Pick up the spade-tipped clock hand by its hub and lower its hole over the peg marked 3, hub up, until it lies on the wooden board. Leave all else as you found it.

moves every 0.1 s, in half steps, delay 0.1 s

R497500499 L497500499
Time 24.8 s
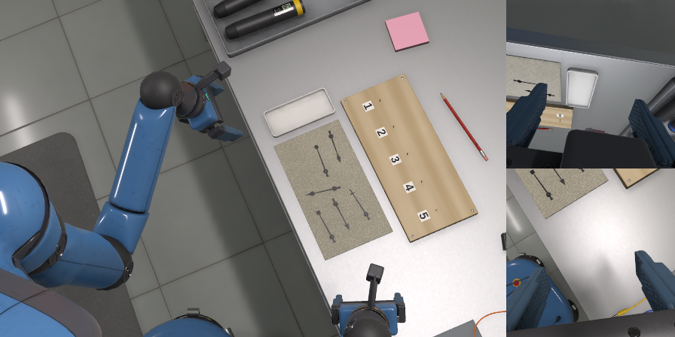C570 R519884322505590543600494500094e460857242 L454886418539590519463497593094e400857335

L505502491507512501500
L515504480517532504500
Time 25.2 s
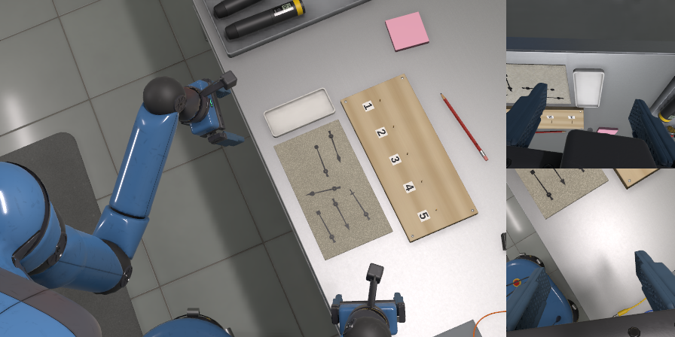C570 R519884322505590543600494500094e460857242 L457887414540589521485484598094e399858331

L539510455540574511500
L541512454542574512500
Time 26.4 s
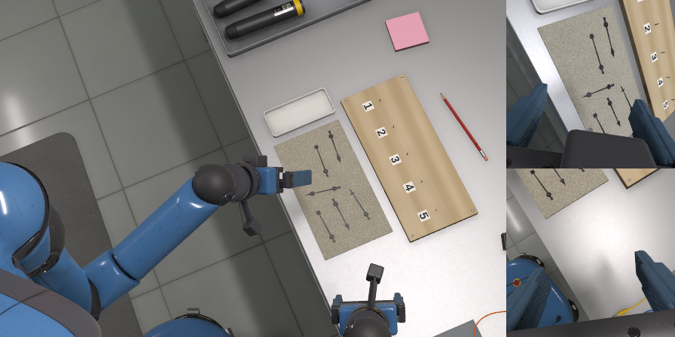C570 R519884322505590543600494500094e460857242 L484895384552579533584461463094e387857318

L531520456548562521500
L529520461545556520500
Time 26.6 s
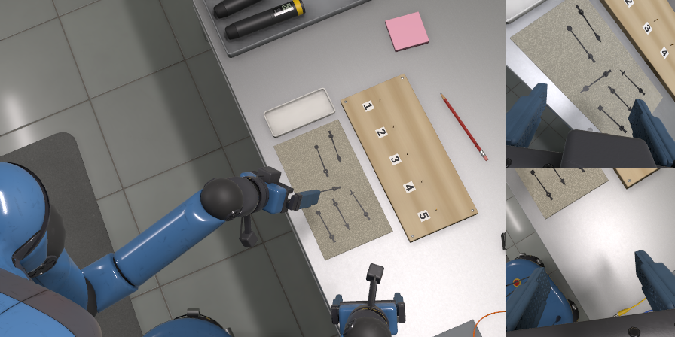C570 R519884322505590543600494500094e460857242 L489898378553577535571481433094e386857318

L523518468536546517500
L518512475527534512500
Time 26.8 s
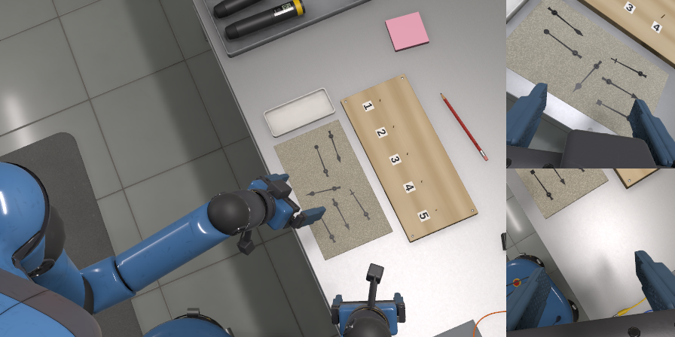C570 R519884322505590543600494500094e460857242 L491900376554576536562493422094e385857319

L509508485516520506500
hold
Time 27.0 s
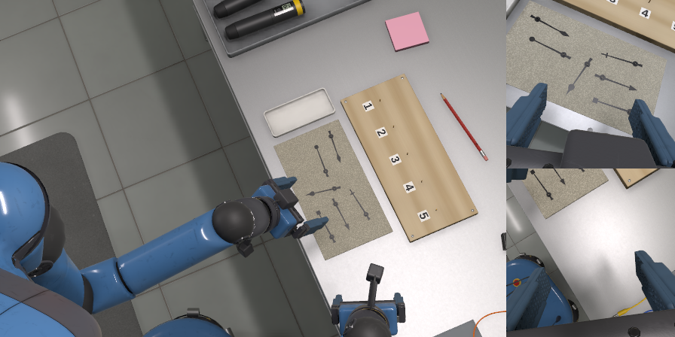C570 R519884322505590543600494500094e460857242 L492901374555575537556500417094e385857319

hold
L497500499500500500500
hold
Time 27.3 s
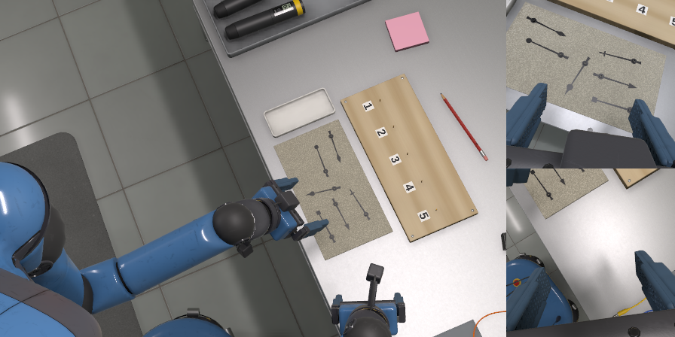C570 R519884322505590543600494500094e460857242 L492901374555575537555500417094e385857319

L504504505502500499460
L526516524502498495460
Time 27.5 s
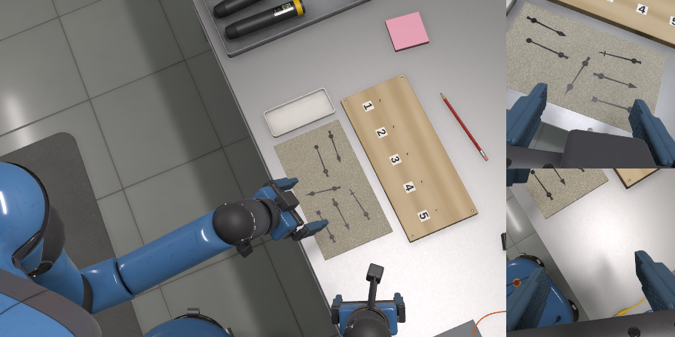C570 R519884322505590543600494500094e460857242 L493901374555575537555501417094e385857319

L546528541505498491460
L554536549507498491500
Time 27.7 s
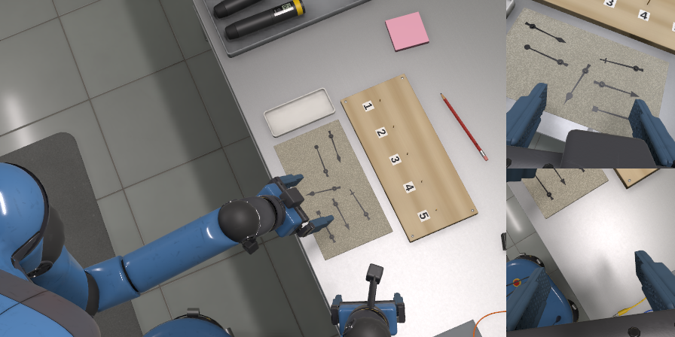C570 R519884322505590543600494500094e460857242 L498904379557572539556500417094e390858321

L552536549505498491500
L537528536504500494460
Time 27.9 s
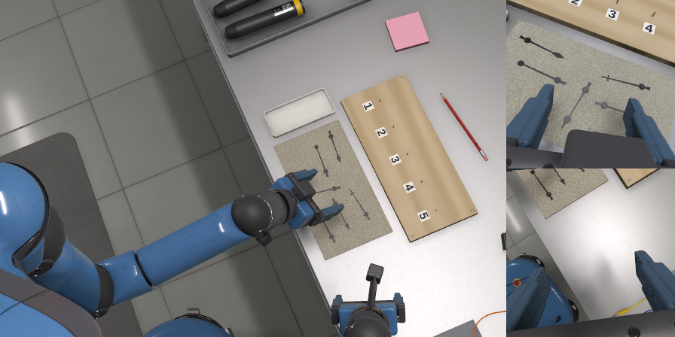C570 R519884322505590543600494500094e460857242 L506909386560569541556500417058e396858324

L520518522505500496460
L508508508503500497460
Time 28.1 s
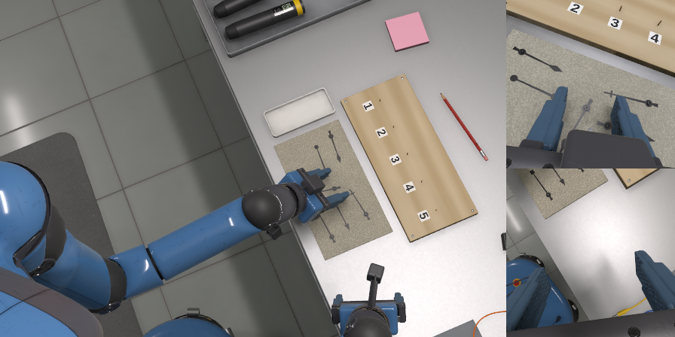C570 R519884322505590543600494500094e460857242 L507911387560568541556501417037e399858325

L500502500499500498472
hold
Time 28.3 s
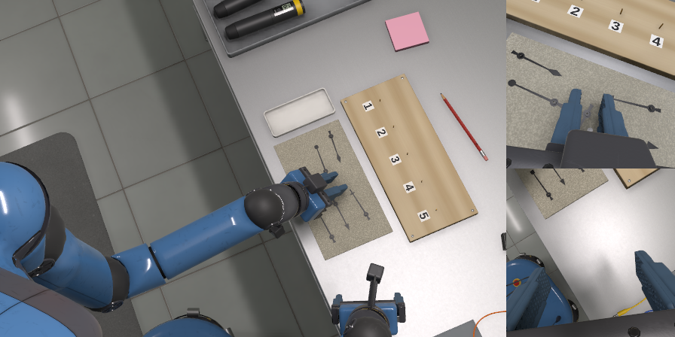C570 R519884322505590543600494500094e460857242 L507911388561568541556500417008e400858326

hold
hold
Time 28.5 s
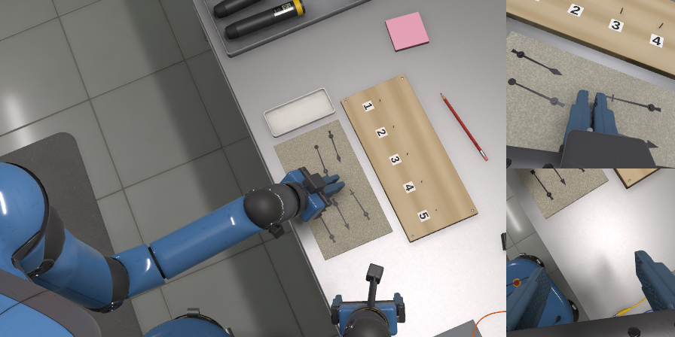C570 R519884322505590543600494500094e460857242 L507911388561568541556500417007e400858326

hold
hold
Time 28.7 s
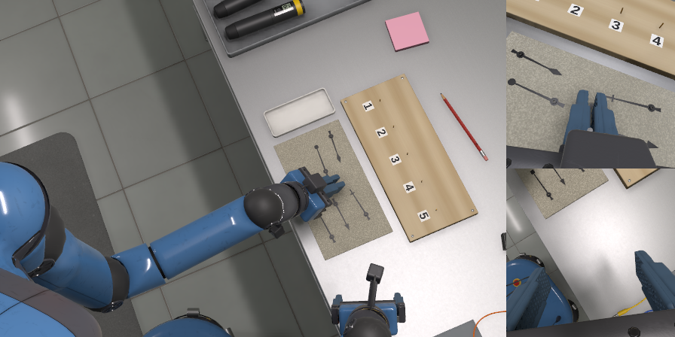C570 R519884322505590543600494500094e460857242 L507911388561568541556500417007e400858326

hold
L497506497
L496510500
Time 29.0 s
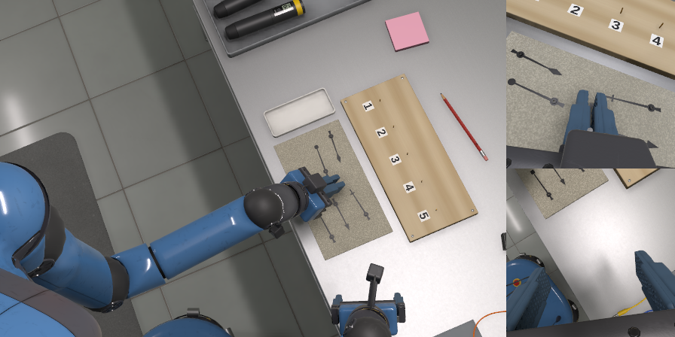C570 R519884322505590543600494500094e460857242 L507911387561568541556500417007e400858326

L497508499
L499504498
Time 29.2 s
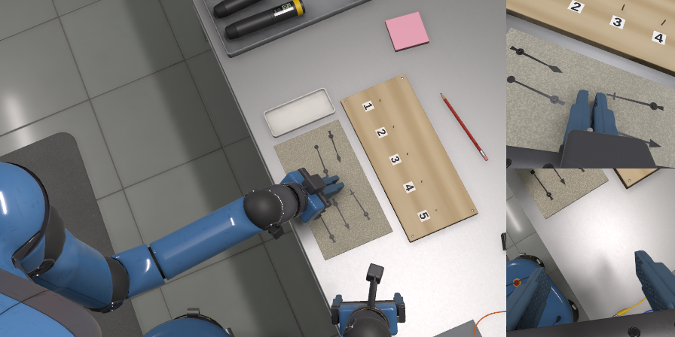C570 R519884322505590543600494500094e460857242 L507912388561568541556500417007e400858326

L499504498
hold
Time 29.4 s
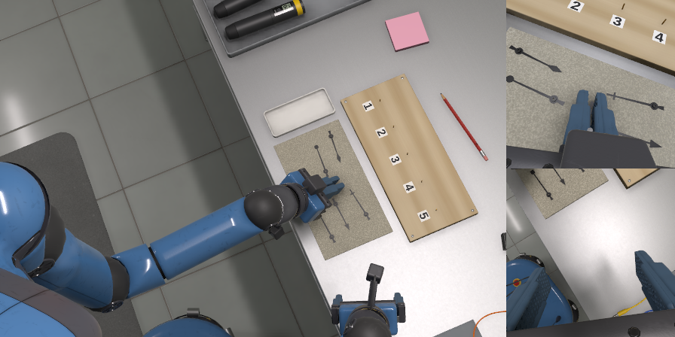C570 R519884322505590543600494500094e460857242 L507913387561568541556500417007e400858326

L497502499
hold
hold
